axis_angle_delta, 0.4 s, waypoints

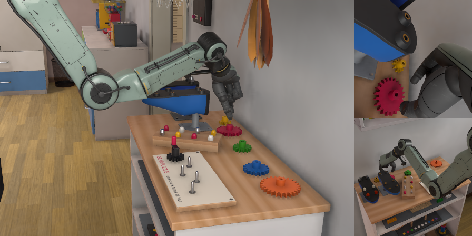R 714 -59 73, 22 -21 -95, 69 73 0, 24, tips 19 26 149, 20 86 150, 8 52 90, -14 48 80. Base. Camera -154 -1148 508, 50 81 -32, 85 -52 1

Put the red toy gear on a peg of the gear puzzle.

position: -0.1 0.0 -2.4; rotation: 0.24 -0.97 0.00 0.8; gripper: 2.0; thumb: 0.0 0.3 0.0; index: -0.1 0.0 0.0; middle: 0.0 0.0 0.0; ring: 0.0 0.0 0.0
base: 0.0 0.0 0.0
